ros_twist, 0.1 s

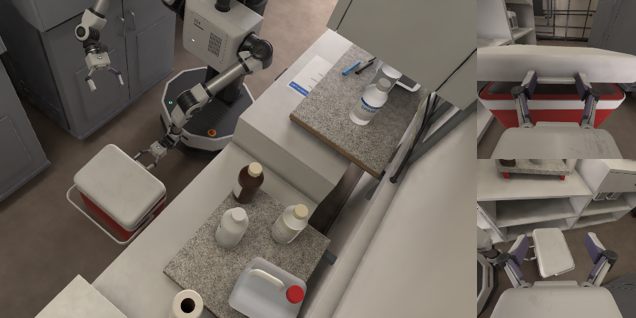R 646 -73 809, 37 82 -44, 93 -29 23, 96. L 614 52 351, 100 -4 -1, -4 -100 0, 70. Camera 1252 715 1917, -52 -17 -83, -58 79 20

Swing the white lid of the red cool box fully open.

right_twist: {linear: {x: 0.000, y: -0.001, z: 0.000}, angular: {x: 0.00, y: 0.00, z: 0.00}}
right_gripper: {position: 0.096}
left_twist: {linear: {x: 0.063, y: -0.003, z: 0.185}, angular: {x: -0.03, y: -0.30, z: 0.01}}
left_gripper: {position: 0.060}
